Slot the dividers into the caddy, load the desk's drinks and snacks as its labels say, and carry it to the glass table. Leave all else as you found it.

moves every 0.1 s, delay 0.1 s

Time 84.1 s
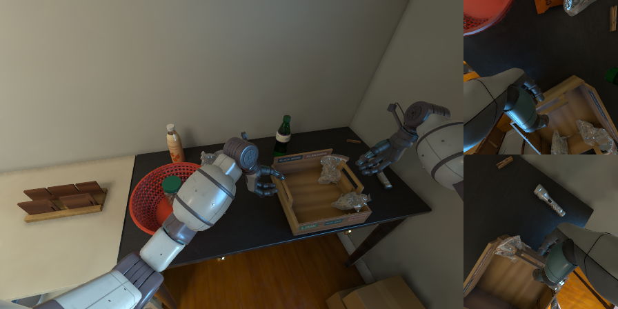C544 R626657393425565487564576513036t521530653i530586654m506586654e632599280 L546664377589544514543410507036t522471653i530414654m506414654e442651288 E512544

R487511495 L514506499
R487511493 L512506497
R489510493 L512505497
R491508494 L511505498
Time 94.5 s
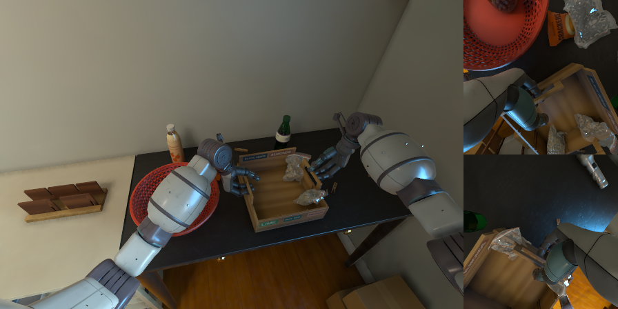C544 R585667396424562481560578515034t521531654i530585654m506585654e618609286 L522667380586548519547412511029t521468653i530416654m506421653e425651284 E512544

R508492503e506493501 L493503497500499503500m499479504
R514487505 L492501497500499504500m499479504
R518485505 L491496498499500504500m499485503
R518482505 L488491499499500505500m499489503
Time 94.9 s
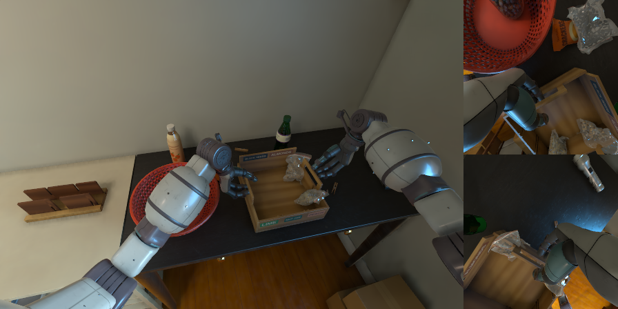C544 R590663397424562481560578515034t521531654i530585654m506585654e620606286 L518666378583553520551415512036t521468653i530416654m505406656e424651284 E512544

R517475504 L485487499499500505500m500496502
R514465504 L485479498500499505500m501511499
R512456502501500500500 L489465498503498503500m501515497e493491511
R510454498502501499500 L490454500506499501500m501512497e490491511
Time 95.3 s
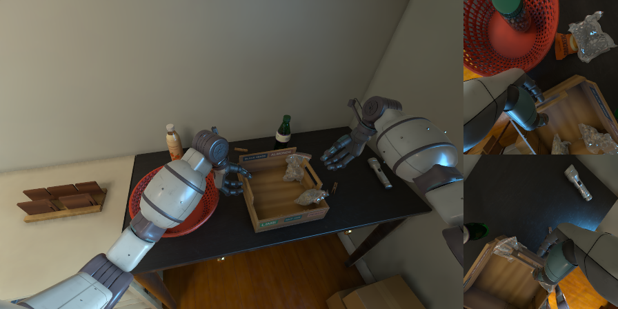C544 R596650399424562482560578515034t521531654i530585654m506585654e623600287 L512658377579558522556418513034t521468653i530416654m506410656e421648287 E512544

R513456490506504496500 L477457504509504499500m500506498e477489507
R514465480509506493500 L460467508510510499500e461487500
R514477473511508492500 L448478509511514499500m500501500e449485493
R512484472513508491500 L444482511512516498500
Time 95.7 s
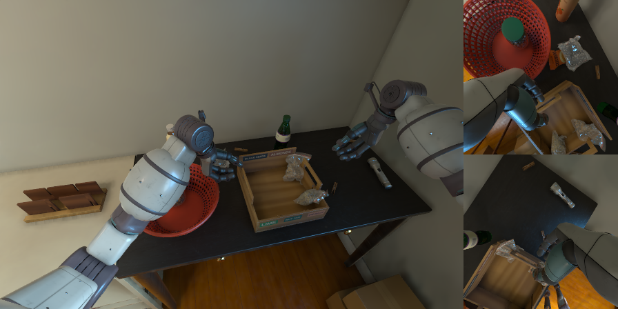C544 R602635393429570496568571519034t521531654i530585654m506585654e635599276 L498643380582554521556417495031t521468653i530416654m506416654e406643288 E512544

R511492471513508491500 L443489511511517499500
R511493472513509491500 L443491511511517499500
R512494472513509491500 L443492510511516500500
R512497472513508491500e523499454 L442496507510515502500
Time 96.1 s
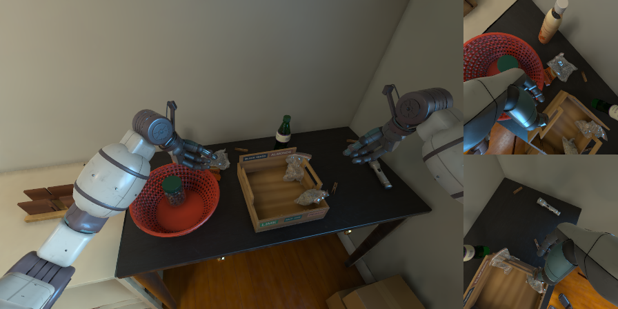C544 R608631383440578519580556522034t521531654i530585654m506585654e646602256 L475639384586551508551420469031t521468653i530416654m506416654e386636282 E512544

R511496472513508490500 L442497506510514503500
R511496472512509490500 L442499505510513504500
R511498472512509490500 L443502503510512505500
R511499473513508490500 L443503501510512506500
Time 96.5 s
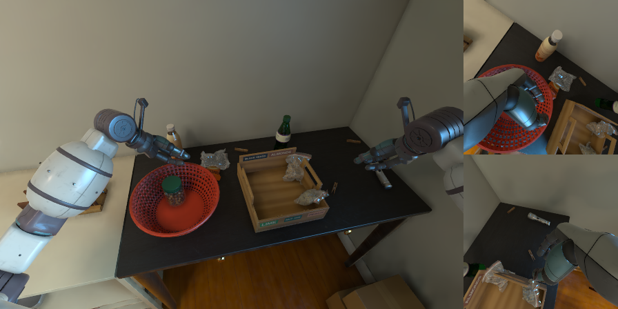C544 R614629372456580541590540520034t521531654i530585654m506585654e653601238 L451638386584555499547428448031t521468653i530416654m506416654e370627274 E512544

R511499474513508490500 L444505500509511507500
R511500474512509489500 L444506499509510508500
R511501474512509489500 L444507498509509508500
R511502474512509489500 L444508498509510509500
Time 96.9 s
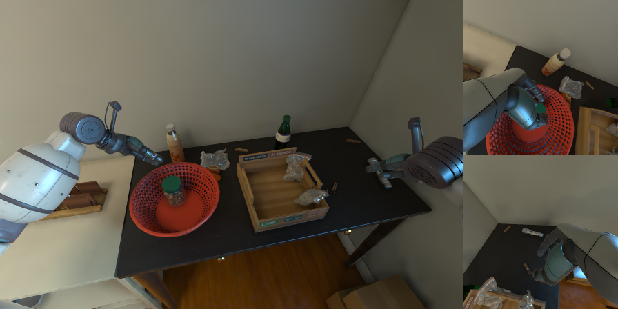C544 R619629362474576560596522514034t521531654i530585654m506585654e657599223 L428641386577564494544441433031t521468653i530416654m506416654e358619264 E512544

R511502474512509489500 L444508498509510509500
R511502474512509489500e504496474 L444507498509510508500
R511503475512509489500e503497477 L444507497509509508500
R509502478511508490500e501499481 L445507497510509508500
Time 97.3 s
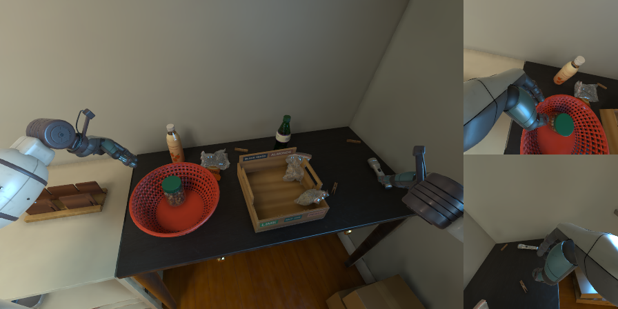C544 R625629351493567574600506504034t521531654i530585654m506585654e659597211 L404644384568573493540455420031t521468653i530416654m506416654e350612255 E512544

R506501487507505494500 L444508497510510509500
L444508497509510509500
R501502501 L444509498509509509500
L445508498509509508500
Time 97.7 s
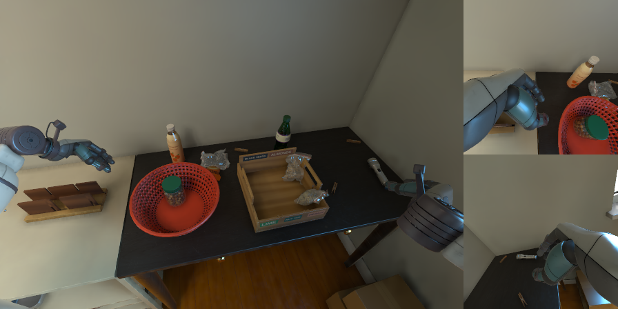C544 R626629348500562578600500500034t521531654i530585654m506585654e659597208 L380647384558581495532471410031t521468653i530416654m506416654e347609248 E512544

L445508497509509508500
L444506496509508508500
L444507495509507508500e497497491
L444506496509506507500
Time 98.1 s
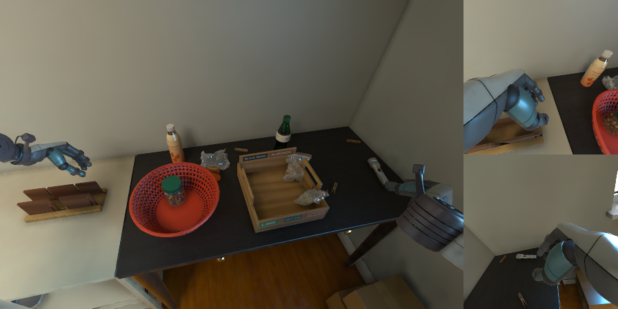C544 R627629348500562578600500500034t521531654i530585654m506585654e659597208 L357650383548588499523487404031t521468653i530416654m506416654e346608244 E512544

L444506496509505506500
L444506496509503506500
L444505495509502505500
L447508495509501504500
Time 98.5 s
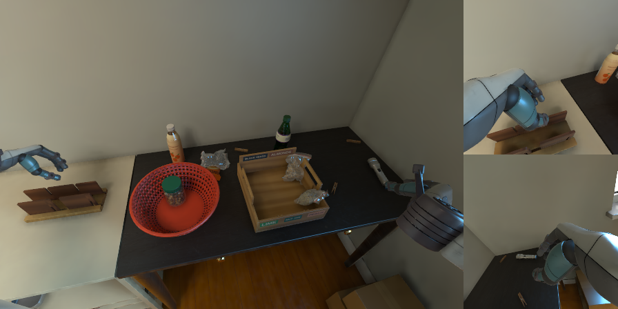C544 R627629348500562578600500500034t521531654i530585654m506585654e659597208 L333653381542590508518501402031t521468653i530416654m506416654e346609242 E512544

L459518496507500503500
L474525497504500503500
L489517499
L497505501
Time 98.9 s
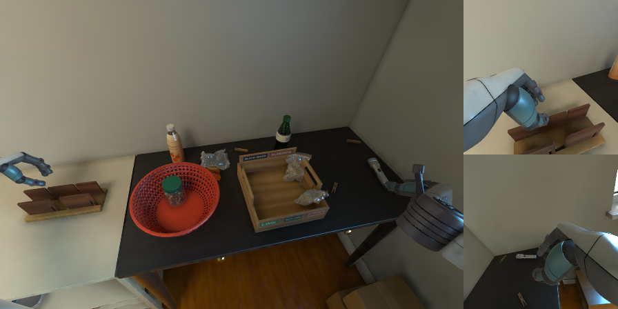C544 R627629348500562578600500500034t521531654i530585654m506585654e659597208 L321660380539591515517508402031t521468653i530416654m506416654e349613244 E512544

hold
hold
L503512502
L505524504
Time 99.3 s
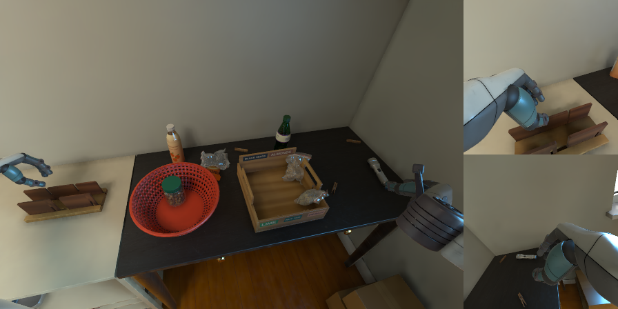C544 R626629348500562578600500500034t521531654i530585654m506585654e659597209 L321661381539591515517509402031t521468653i530416654m506416654e349613245 E512544

L505530504
L504527504
L503524502
L501521500
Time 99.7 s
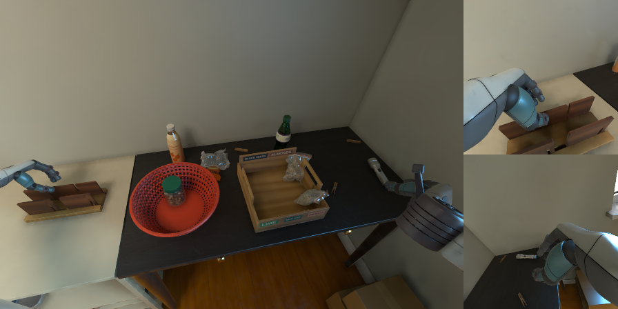C544 R627629348500562578600500500034t521531654i530585654m506585654e659597208 L323673382539591514517508402031t521468653i530416654m506416654e353618247 E512544

L500520500
L500520500500499500500
L500512500
L499505500
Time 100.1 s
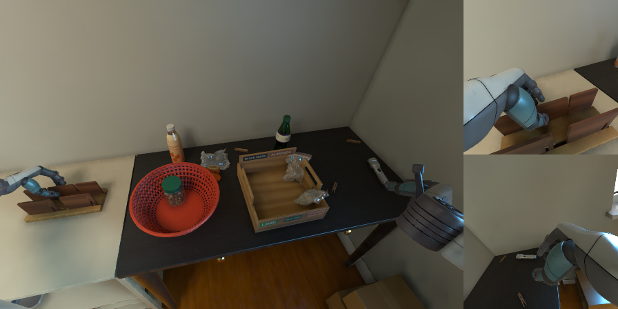C544 R627629348500562578600500500034t521531654i530585654m506585654e659597208 L323680382539591515518508402031t521468653i530416654m506416654e355620249 E512544

hold
hold
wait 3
L499500500
hold
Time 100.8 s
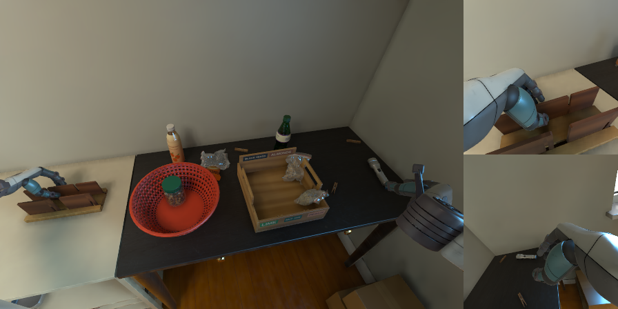C544 R627629348500562578600500500034t521531654i530585654m506585654e659597208 L323680382539591515518508402031t521468653i530416654m506416654e355620249 E512544

hold
hold
Lt500496500i500503500m500503500
Lt500495500i500504500m500505500
Lt500495500i500504500m500505500
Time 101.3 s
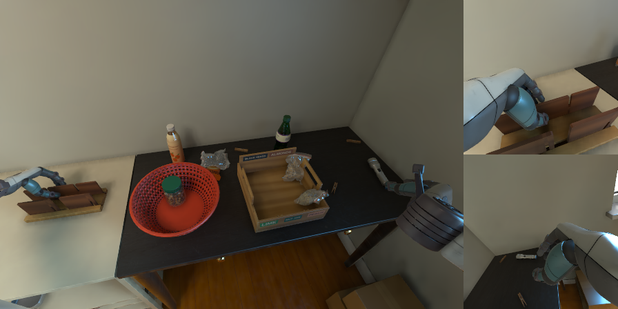C544 R627629348500562578600500500034t521531654i530585654m506585654e659597208 L322680382539591515518508402026t522465653i530419654m506419654e355620249 E512544

Lt500495500i500504500m500505500
Lt500496500i500504500m500505500
Lt500496500i500505500m500505500
Lt500495500i500505500m500505500
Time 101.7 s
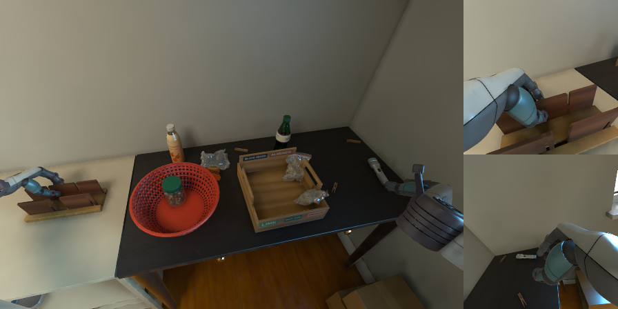C544 R627629348500562578600500500034t521531654i530585654m506585654e659597208 L322680382539591515518508402014t522460653i530424655m506425654e355620249 E512544

Lt500495500i500505500m500505500
Lt500495500i500505500m500505500
Lt499500500i500505500m500505500
Li500505500m500505500
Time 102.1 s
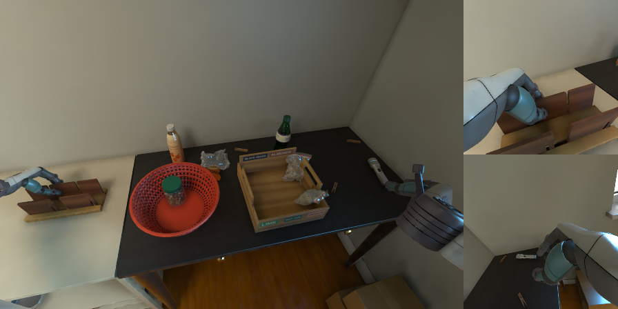C544 R627629348500562578600500500034t521531654i530585654m506585654e659597208 L322680382539591515518508402005t522456654i530430655m506431655e355620249 E512544

L500500500i500505500m500504500
Lt501492498i500503499m500501499
Lt502483495i499506497m500502498
Lt503475491i499511494m500505496
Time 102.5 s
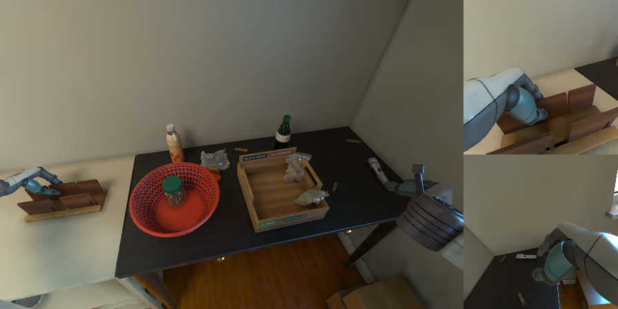C544 R627629348500562578600500500034t521531654i530585654m506585654e659597208 L322680382539591515518508402002t522455653i530432655m506433654e355620249 E512544

Lt502476491i499514494m500507496
Li500515494
hold
hold
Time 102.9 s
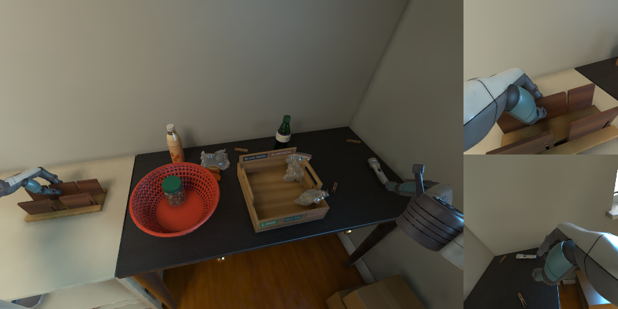C544 R627629348500562578600500500034t521531654i530585654m506585654e659597208 L322680382539591515518508402000t521453653i530432654m505433654e355620249 E512544

hold
hold
hold
hold
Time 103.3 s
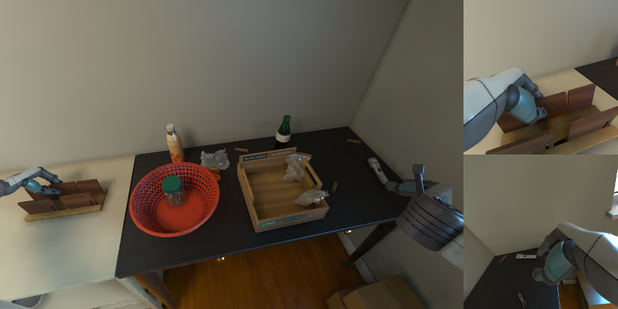C544 R627629348500562578600500500034t521531654i530585654m506585654e659597208 L322680382539591515518508402000t521453653i530432654m505433654e355620249 E512544

hold
L500497500
L500493500e496495497
L500487500
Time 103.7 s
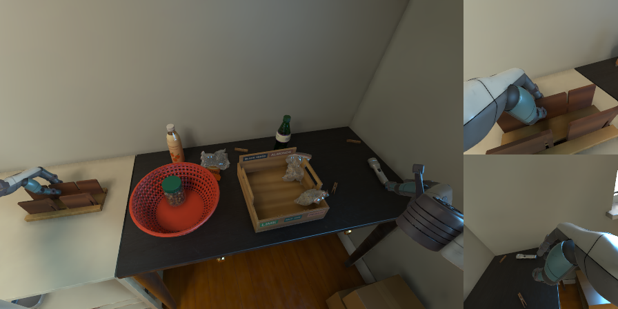C544 R627629348500562578600500500034t521531654i530585654m506585654e659597208 L322679382539591515518508402000t521454653i530432654m505433654e355620249 E512544

L500483500
L500476500
L500465500
L500456500
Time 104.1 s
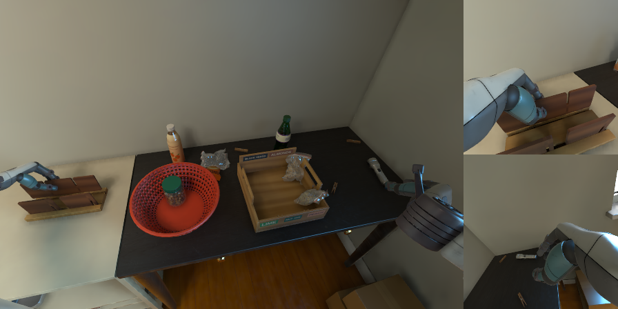C544 R627629348500562578600500500034t521531654i530585654m506585654e659597208 L322669382539591515518508402000t521454653i530433654m505433654e352616246 E512544

L500454500
L500464500
L500481500
hold
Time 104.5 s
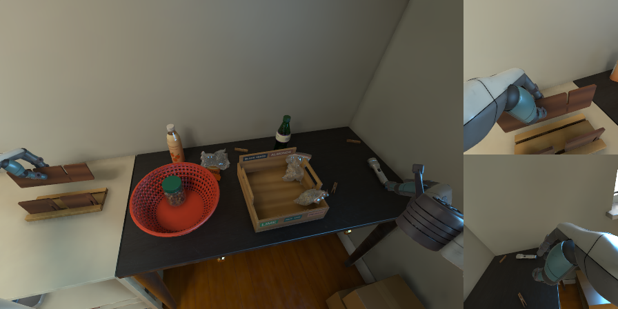C544 R627629349500562578600500500034t521531654i530585654m506585654e659597209 L322655383538591515518508402000t521454653i530433654m505433654e348611245 E512544

hold
hold
Rt500502499i500498500m500498500 L520491500500500495500
Rt500506499m500499500 L540482501500500490500
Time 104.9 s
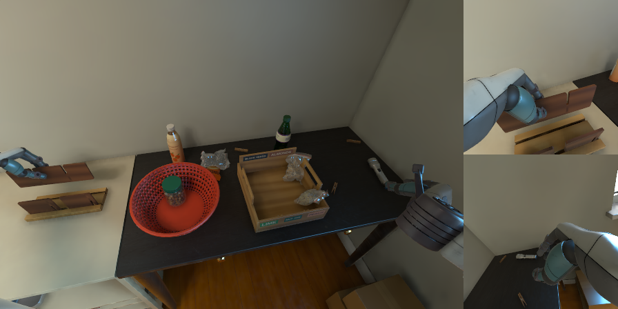C544 R627629348500562578600500500033t521531653i530585654m506585654e659597208 L325654382541590515518508402000t521454653i530433654m505433654e348612244 E512544

Rt500501500i500500501 L551477501500500488500e502505490
Rt500501500i499500500m500499500 L551476501500501488500
Rt500498500i500499500 L551477501499501488500
Rt500499500i500499500 L550478501499500488500
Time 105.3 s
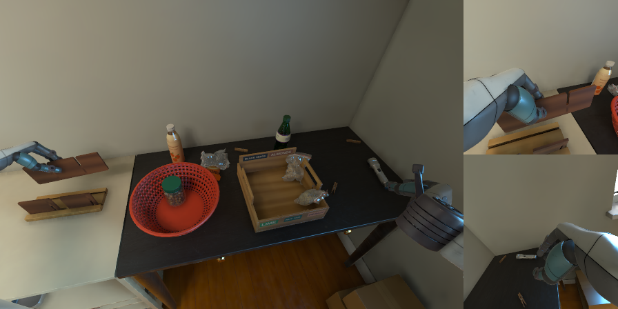C544 R627629348500562578600500500029t521534653i529583654m506583654e659597208 L346644383555583514519504402000t521454653i530433654m505433654e349614240 E512544

L551481502500500489500
L553483502500500490500
L555485503500501492500
L555488503500500493500
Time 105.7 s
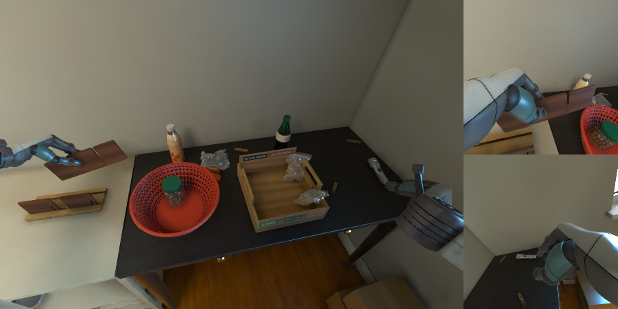C544 R627629348500562578600500499030t521533653i530583655m506583654e659597208 L369637383565575514519501402000t521454653i530433654m505433654e352618239 E512544

L556492503500500494500
R499498501500499499500 L556494503500500496500
R494488505497493499500 L556496503
R490477510495486499500 L557499503500500498500
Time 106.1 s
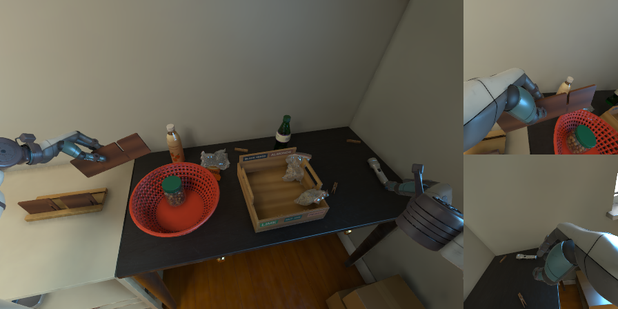C544 R625627349498563577600499503030t521533653i530583655m506583654e660596209 L392634385569571514520500402000t521454653i530433654m505433654e355621239 E512544

R488470512493482498500 L557499504
R486471512493481498500 L557500504
R485476513494481497500e509476505 L557500504500499500500
R486482513494481497500 L557500504
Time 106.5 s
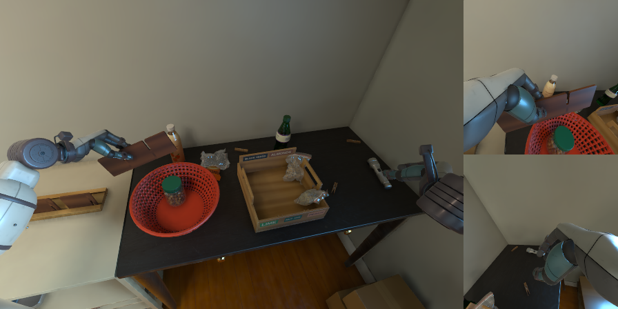C544 R619616354482570569596497528030t521533653i530583655m506583654e664587211 L416634386569571514520500402000t521454653i530433654m505433654e359625244 E512544

R486486513494481496500 L557500504
R486489513495481496500 L557499504
R486492513495481496500 L557500504
R486494513496481495500 L556500504
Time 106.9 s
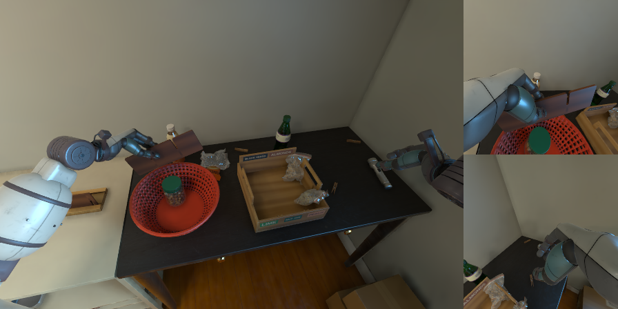C544 R613612359471577557585494552030t521533653i530583655m506583654e665583214 L439634388569571514521500402000t521454653i530433654m505433654e367632252 E512544

R485495514496481495500 L557500504
R485497514496481495500e501495513 L557500504
R485498514496481495500 L557500504500499500500
R486498514496482495500 L557500504
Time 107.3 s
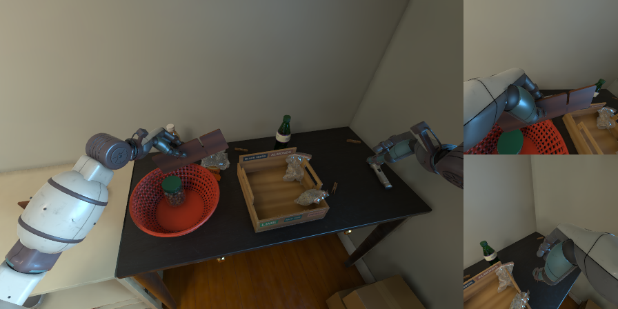C544 R606610364464583543568491573030t521533653i530583655m506583654e665581219 L463634389569571515521500402000t521454653i530433654m505433654e379640261 E512544

R485499513496482495500 L557500504
R485499513496481495500 L557500503
R485500513497481494500 L557501500500500501500
R484499514497481494500 L558501498501499502500
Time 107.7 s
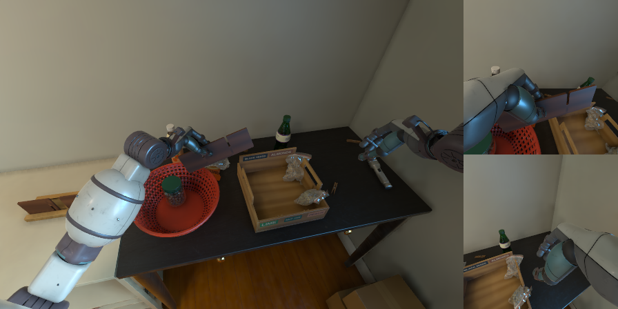C544 R600610369462588529546490589030t521533653i530583655m506583654e664582227 L487634390568571515522500402000t521454653i530433654m505433654e396647270 E512544

R484499514497482494500e495499524 L558501495501499504500
R485498514497482495500 L557502492501499506500
R485499513498482494500 L556502488501499508500
R483501513498481494500 L557504484501499509500
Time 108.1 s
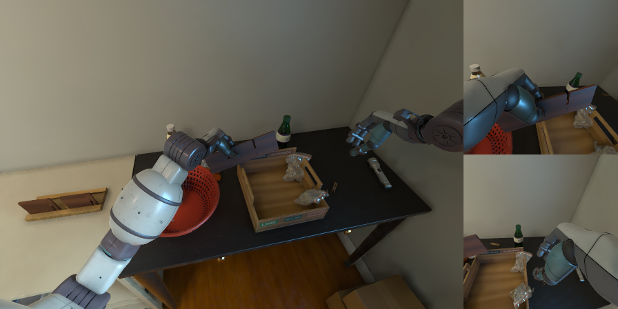C544 R593611375465592515520491598030t521533653i530583655m506583654e661582238 L510635388562576517523503403000t521454653i530433654m505433654e415652276 E512544

R484499513499482494500 L556503481502499510500
R484499513500482494500 L555503479502499511500
R482503512500482494500 L555505477502499512500e544503512
R479505511501482494500 L554506477502499512500e534496520
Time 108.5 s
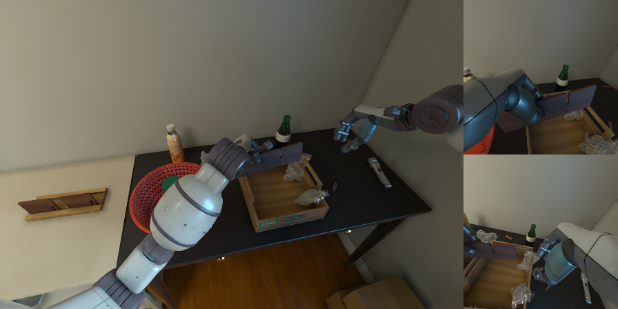C544 R586611380471596506493491599030t521533653i530583655m506583654e657584249 L532637379549585521524510403000t521454653i530433654m505433654e434655280 E512544

R476514507501486495500 L545511482501499511500e520492523
R474521504501490497500 L533515487501500508500e509490521
R475527499500495498500 L517513492e501494512
R478526496
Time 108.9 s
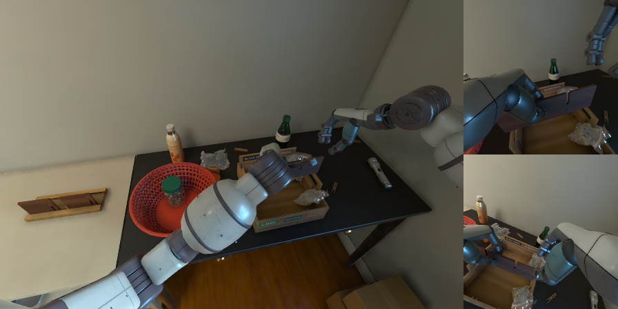C544 R576619381476597503477492597030t521533653i530583655m506583654e653588255 L546643373538589523523515404000t521454653i530433654m505433654e439651287 E512544

R487514496
R495506498
hold
hold
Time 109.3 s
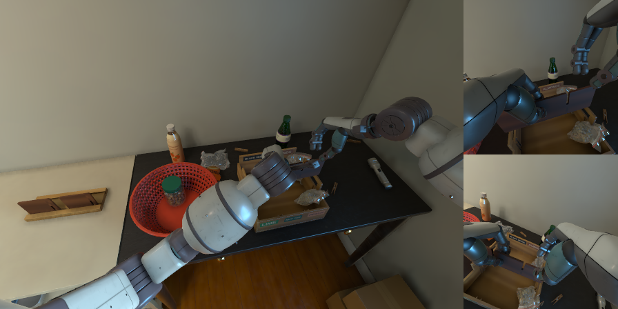C544 R573623381476597503478491597030t521533653i530583655m506583654e652590255 L546642373539589523523514404000t521454653i530433654m505433654e439651288 E512544

R500500500
hold
hold
R499499500
hold
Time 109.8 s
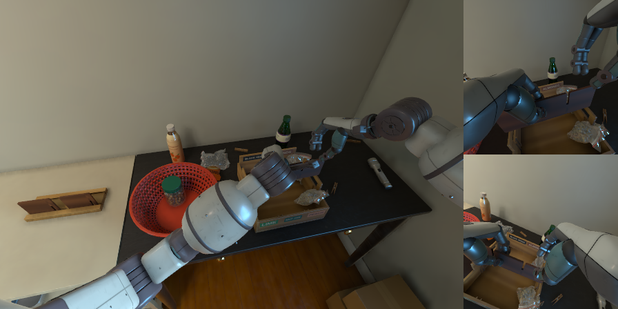C544 R573622381476597503478491597030t521533653i530583655m506583654e652590255 L546642373539589523523514404000t521454653i530433654m505433654e439651288 E512544

hold
hold
R497513503501499500500e499503500 Lt504478492i499515494
R495526505503499500500e496509499
R495531504e495512498
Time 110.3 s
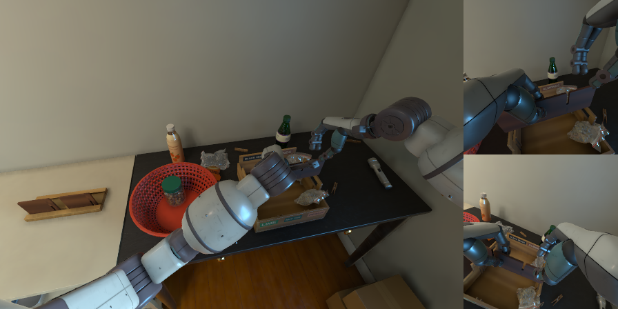C544 R572626381476597504477490597030t521533653i530583655m506583654e652591255 L546642373539589523523514404000t522454653i530433654m505433654e439651288 E512544

R498525503
R500523501
R500524500
R500514500
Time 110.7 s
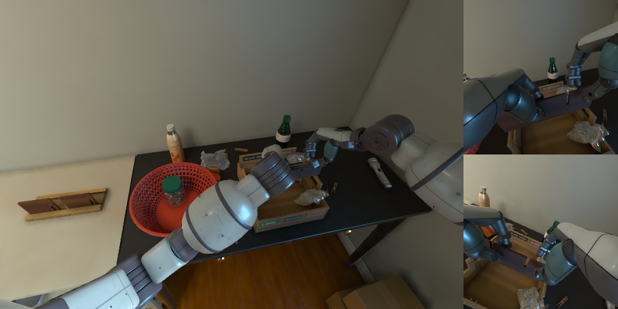C544 R571637382476597505477489597030t521533653i530583655m506583654e650596254 L546642373539589522523514404000t522454653i531433654m505433654e439651288 E512544

hold
hold
R500500500
hold
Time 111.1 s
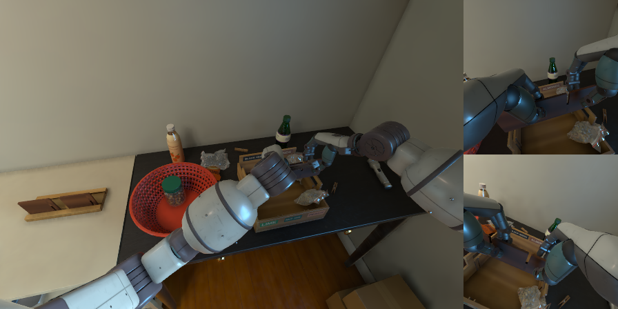C544 R571639383476597505477489597030t521533653i530583655m506583654e650596254 L546642373539589523523514404000t522454653i531433654m505433654e439651288 E512544

hold
hold
R500500500
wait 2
Rt500503500i500496500m500497500
Rt500504500i500495500m500495500
Rt500504500i500494500
Rt500504500i500494500m500495500
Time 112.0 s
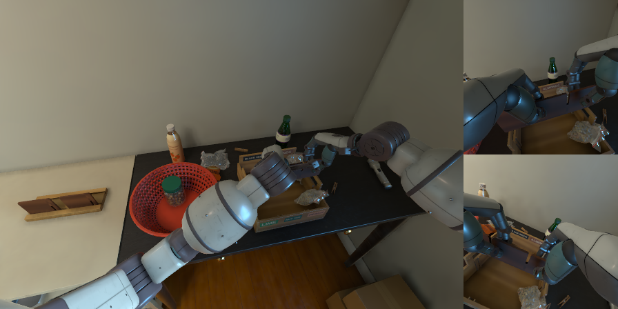C544 R571639383476597505477489597023t521536653i530579655m506579654e650596254 L546642373539589523523514404000t522454653i531433654m505433654e439651288 E512544

Rt500504500i500494500m500495500
Rt500504500i500494500m500495500
Rt500504500i500494500m500495500
Rt500504500i500494500m500495500
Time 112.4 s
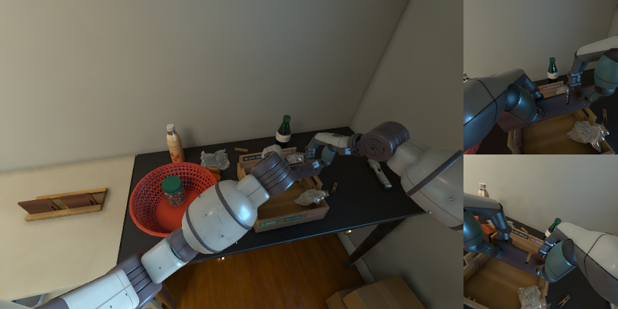C544 R571639383476597505477489597012t522540653i530572655m506574654e650596254 L546642373539589523523514404000t522454653i531433654m505433654e439651288 E512544

Rt500504500i500494500m500495500
Rt500504500i500495499m500495500
Rt500499500i500498499m500495500
Rt500505498i500495498m500499499
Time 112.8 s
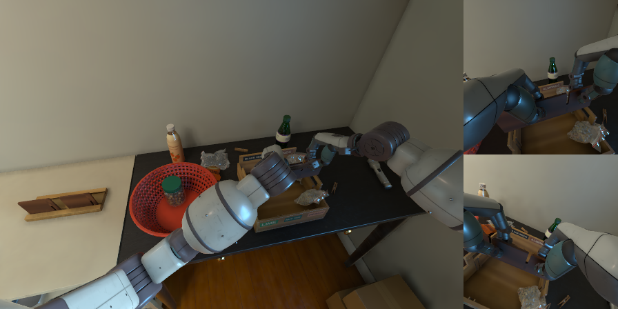C544 R571639383476597505477489597003t522543654i530567655m506567655e650596254 L546642373539589523523514404000t522454653i531433654m505433654e439651288 E512544

Rt501515495i499490496m500498498
Rt502524492i499485494m500496497
Rt503524491i499484493m500494497
Ri500483493
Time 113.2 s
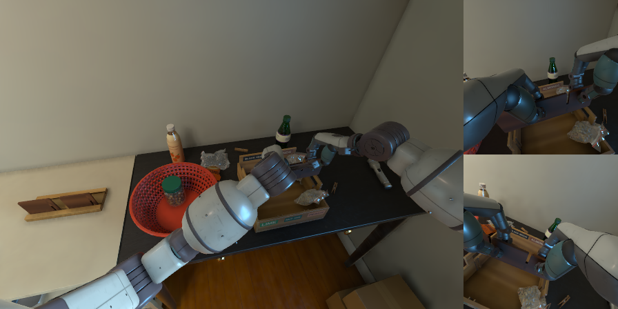C544 R571639383476597505477489597001t521545653i529566655m506567654e650596254 L546642373539589523523514404000t522454653i531433654m505433654e439651288 E512544

hold
hold
hold
R500501500
L500500500500500501500
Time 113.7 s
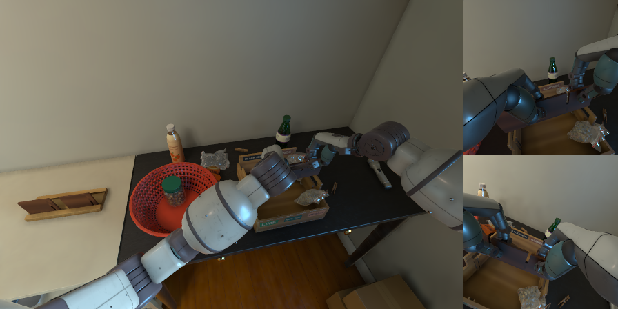C544 R571639383476597506477489597000t522545653i532566655m506567654e650596254 L546642373539589523523514404000t522454653i531433654m505434654e439651288 E512544

hold
L500500500500500500500
L500500500
hold
hold
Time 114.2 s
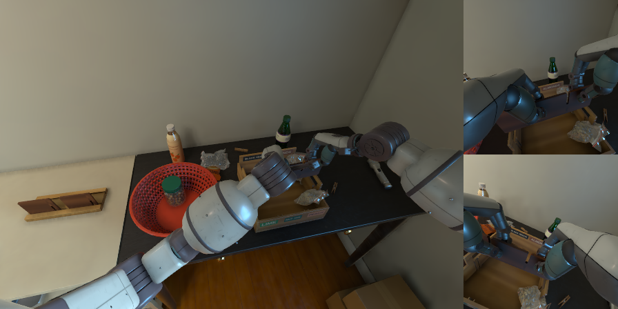C544 R571640383476597506477489597000t522545653i532566655m506567654e650596254 L546642373539589523523514404000t522454653i531433654m505434654e439651288 E512544

R501502501500500498500 L501503502500501498500
R502505502499501497500 L502507503499501497500t502477491i498516493m501507497
R501506502499502496500 L501510504499502496500
R502506502499502496500 L501510504500502496500
R501507501 L500510503500501497500i500514494
